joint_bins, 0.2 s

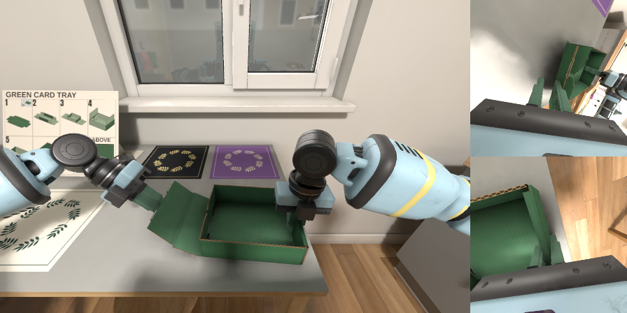R joints 120 34 -78 101 86 -99 71, 531 -144 802, 1 0 -100, -8 -100 0, 9. L joints 117 53 -77 93 122 -70 31, 559 180 839, -4 -70 -71, -6 -71 71, 20. Torso joints 251. Base. Head 0 31. Camera 250 0 1174, 85 0 -52, 0 -100 0

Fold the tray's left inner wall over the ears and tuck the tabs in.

128 128 128 128 128 128 128 15 131 125 130 130 127 127 135 52 128 128 128 128 128 128
